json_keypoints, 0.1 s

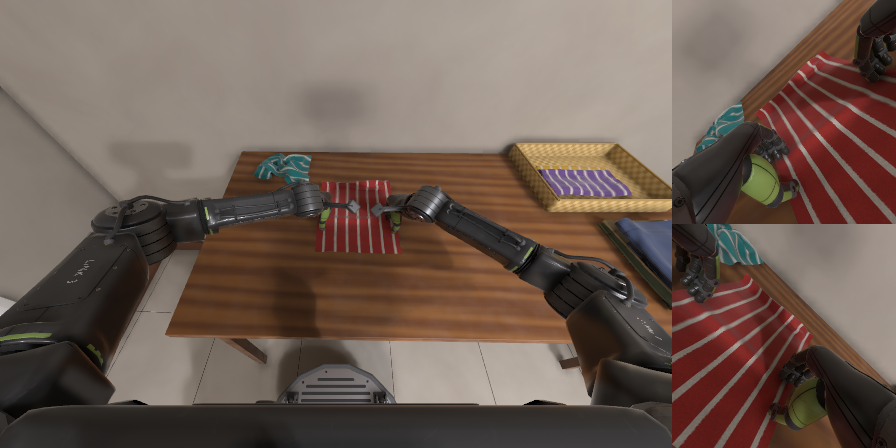R 555 -169 776, 1 0 -100, 99 11 1, 37, tips 15 21 125, 21 73 125, 4 74 125, -13 73 122, -27 76 109. L 562 34 779, 0 0 -100, -99 14 0, 37, tips 15 -21 124, 21 -73 125, 4 -73 125, -13 -73 121, -28 -75 109. Base. Head 0 52. Camera 98 -1 1354, 62 0 -79, 0 -100 0
{"right": {"points": [553.9, -169.3, 895.9, 526.5, -172.5, 775.6, 583.7, -166.1, 776.2], "thumb": [14.9, 20.7, 124.8], "index": [20.9, 72.7, 125.1], "middle": [3.8, 73.5, 125.2], "ring": [-12.6, 73.5, 121.7], "little": [-27.4, 75.8, 108.9]}, "left": {"points": [561.4, 34.5, 898.5, 533.2, 38.2, 778.5, 590.1, 30.5, 778.6], "thumb": [14.8, -20.6, 124.2], "index": [20.9, -73.1, 125.3], "middle": [3.8, -73.0, 125.4], "ring": [-12.8, -73.3, 121.4], "little": [-27.7, -75.2, 109.2]}, "base": [0.0, 0.0, 0.000], "head": [0.000, 0.906]}

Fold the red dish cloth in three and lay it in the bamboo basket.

{"right": {"points": [553.7, -169.7, 893.7, 526.6, -172.9, 773.4, 583.4, -166.6, 774.0], "thumb": [15.4, 21.0, 124.0], "middle": [3.9, 72.8, 125.2], "ring": [-12.6, 73.1, 121.6], "little": [-27.3, 75.5, 108.9]}, "left": {"points": [561.3, 34.1, 896.4, 533.0, 37.8, 776.3, 590.0, 30.0, 776.5], "thumb": [14.9, -20.9, 124.2], "index": [20.9, -72.6, 125.3], "middle": [3.8, -72.5, 125.5], "ring": [-12.7, -72.8, 121.4], "little": [-27.6, -74.9, 109.2]}, "base": [0.0, 0.1, 0.000], "head": [0.002, 0.905]}
